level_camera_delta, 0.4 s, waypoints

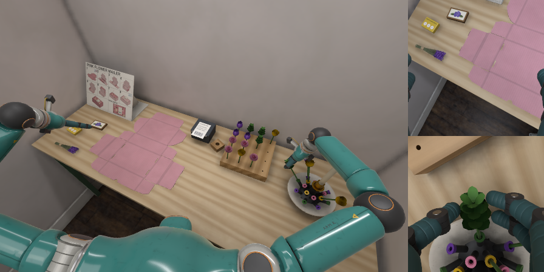R 394 771 473, -11 99 12, 75 0 66, 29, tips 0 -25 145, 12 18 147, -12 24 146. L -539 512 502, -18 77 62, 97 23 -1, 126, tips 0 75 145, 12 -74 147, -12 -74 147. Base. Camera 898, -1 76 64, 100 2 0

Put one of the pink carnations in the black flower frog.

R499453494500500500520t500491500i500514500m500509500 L500500500 B500500500
